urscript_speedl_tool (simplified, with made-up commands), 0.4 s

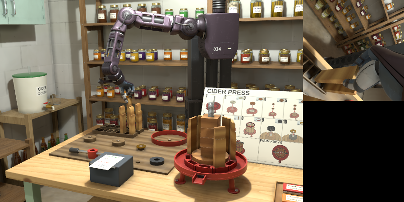R -124 353 1623, 28 95 -13, 40 0 92, 18, tips 13 18 104, 12 60 105, 6 37 55, -8 34 49, -18 34 44. Base. Camera 526, 0 22 98, 100 2 0

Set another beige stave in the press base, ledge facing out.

speedl(in_tool([0.000, -0.001, -0.004, 0.00, 0.00, 0.00]), a=5)
rq_move(246)
set_thumb([0.000, 0.000, 0.000])
set_index([0.000, 0.000, 0.000])
set_middle([0.000, 0.000, -0.004])
set_ring([0.000, 0.002, -0.004])
set_little([0.000, 0.000, 0.000])
set_base([0.000, 0.000, 0.000])
